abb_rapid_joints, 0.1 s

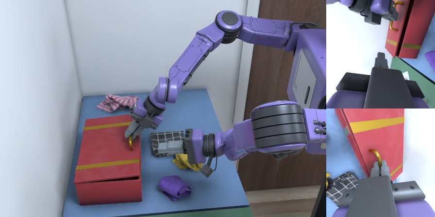R joints 102 2 63 69 -88 -61 -4, 659 56 154, 59 9 -80, 79 13 60, 9. L joints 123 37 30 134 -156 -94 73, 537 171 204, 98 -4 -18, -18 0 -98, 0. Torso joints 739. Base. Camera 435 950 890, 10 -82 -57, -99 -11 -2
T_ROB_R: MoveAbsJ [102.4,1.8,63.0,69.5,-88.0,-61.0,-4.0], vmax, fine, tool0;
T_ROB_R: g_MoveTo 8.8;
T_ROB_L: MoveAbsJ [122.6,36.8,29.6,134.1,-155.9,-94.1,73.1], vmax, fine, tool0;
T_ROB_L: g_MoveTo 0.0;
Set_torso [738.7];
Set_base [0.0,0.0,0.0];

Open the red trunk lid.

T_ROB_R: MoveAbsJ [103.5,1.9,62.8,70.2,-88.9,-60.7,-3.0], vmax, fine, tool0;
T_ROB_R: g_MoveTo 6.6;
T_ROB_L: MoveAbsJ [122.6,36.9,29.6,134.1,-156.0,-94.2,73.1], vmax, fine, tool0;
T_ROB_L: g_MoveTo 0.1;
